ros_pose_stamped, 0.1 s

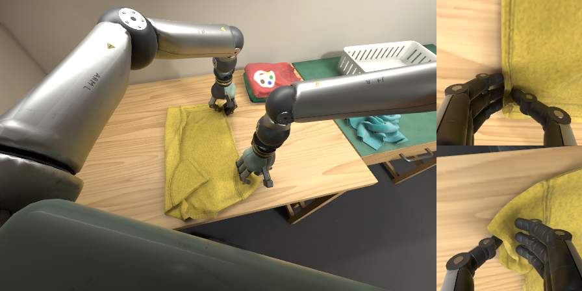R 412 -25 19, -3 6 -100, -43 90 7, 16, tips 0 -18 145, 23 17 146, 0 16 147, -23 16 146. L 682 140 17, 6 3 -100, -43 90 0, 10, tips 0 12 141, 23 -17 145, 0 -16 145, -23 -16 145. Base. Head 14 56. Camera 123 17 594, 54 14 -83, 24 -97 0
right_pose: {position: {x: 0.4124, y: -0.0251, z: 0.0189}, orientation: {x: 0.222, y: -0.974, z: -0.033, w: 0.010}}
right_gripper: {position: 0.0164}
right_thumb: {thumb_x: 0.0000, thumb_y: -0.0180, thumb_z: 0.1446}
right_index: {index_x: 0.0230, index_y: 0.0168, index_z: 0.1460}
right_middle: {middle_x: 0.0000, middle_y: 0.0161, middle_z: 0.1465}
right_ring: {ring_x: -0.0230, ring_y: 0.0161, ring_z: 0.1463}
left_pose: {position: {x: 0.6817, y: 0.1395, z: 0.0175}, orientation: {x: -0.222, y: 0.974, z: 0.009, w: 0.033}}
left_gripper: {position: 0.0096}
left_thumb: {thumb_x: 0.0000, thumb_y: 0.0117, thumb_z: 0.1412}
left_index: {index_x: 0.0230, index_y: -0.0166, index_z: 0.1447}
left_middle: {middle_x: 0.0000, middle_y: -0.0156, middle_z: 0.1449}
left_ring: {ring_x: -0.0230, ring_y: -0.0156, ring_z: 0.1449}
base: {forward: 0.0000, left: 0.0000, turn_left: 0.000}
head: {pan: 0.245, tilt: 0.978}

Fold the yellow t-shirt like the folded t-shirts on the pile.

right_pose: {position: {x: 0.4103, y: -0.0219, z: 0.0162}, orientation: {x: 0.222, y: -0.974, z: -0.035, w: 0.011}}
right_gripper: {position: 0.0083}
right_thumb: {thumb_x: 0.0000, thumb_y: -0.0149, thumb_z: 0.1453}
right_index: {index_x: 0.0230, index_y: 0.0128, index_z: 0.1460}
right_middle: {middle_x: 0.0000, middle_y: 0.0111, middle_z: 0.1465}
right_ring: {ring_x: -0.0230, ring_y: 0.0125, ring_z: 0.1464}
left_pose: {position: {x: 0.6796, y: 0.1446, z: 0.0135}, orientation: {x: -0.222, y: 0.974, z: 0.012, w: 0.033}}
left_gripper: {position: 0.0045}
left_thumb: {thumb_x: 0.0000, thumb_y: 0.0087, thumb_z: 0.1412}
left_index: {index_x: 0.0230, index_y: -0.0126, index_z: 0.1447}
left_middle: {middle_x: 0.0000, middle_y: -0.0141, middle_z: 0.1448}
left_ring: {ring_x: -0.0230, ring_y: -0.0141, ring_z: 0.1448}
head: {pan: 0.244, tilt: 0.978}
